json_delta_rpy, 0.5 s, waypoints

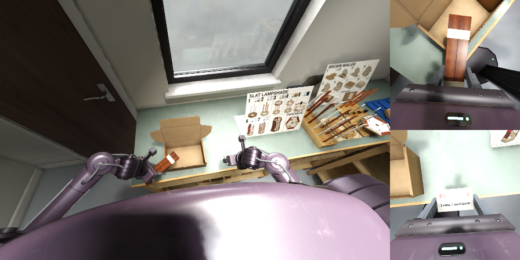R 319 -239 127, 31 0 -95, 0 -100 0, 84. L 317 158 134, 17 -25 -95, -82 -57 1, 50. Base. Head -8 58. Camera 121 -6 788, 52 -8 -85, -14 -99 0

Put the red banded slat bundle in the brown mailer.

{"right": {"position": {"x": 0.6, "y": -1.5, "z": -0.4}, "rotation": {"roll": 0.1, "pitch": 0.0, "yaw": 0.0}, "grip": 0.72}, "left": {"position": {"x": 71.3, "y": -106.3, "z": -12.2}, "rotation": {"roll": 0.0, "pitch": 0.0, "yaw": -31.8}, "grip": 0.37}, "base": {"forward": 0.1, "left": -0.3, "turn_left": 0.0}, "head": {"pan": -0.1, "tilt": 0.0}}
